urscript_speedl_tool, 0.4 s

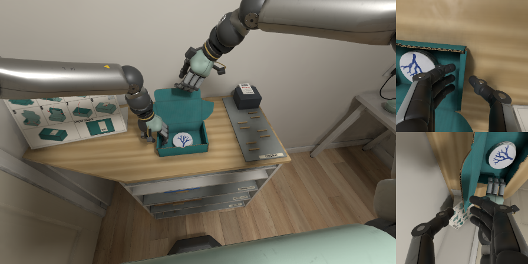R -55 322 514, -61 76 22, 10 35 -93, 30, tips 0 -25 145, 23 23 147, 0 23 147, -23 23 147. L -176 551 419, 7 100 5, -99 8 -12, 26, tips 0 23 145, 23 -21 147, 0 -21 147, -23 -21 147. Base. Head -8 50. Camera 610, 0 77 64, 100 0 0

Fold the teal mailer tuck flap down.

speedl(in_tool([0.039, 0.032, 0.067, 0.00, 0.00, 0.00]), a=5) # right
rq_move(193) # right
set_thumb([0.000, 0.000, 0.000]) # right
set_index([0.000, 0.000, 0.000]) # right
set_middle([0.000, 0.000, 0.000]) # right
set_ring([0.000, 0.000, 0.000]) # right
speedl(in_tool([0.000, 0.000, 0.000, 0.00, 0.00, 0.00]), a=5) # left
rq_move(221) # left
set_thumb([0.000, -0.012, -0.001]) # left
set_index([0.000, 0.012, -0.001]) # left
set_middle([0.000, 0.012, -0.001]) # left
set_ring([0.000, 0.013, 0.000]) # left
set_base([0.000, 0.000, 0.000])
set_head([0.00, 0.00])
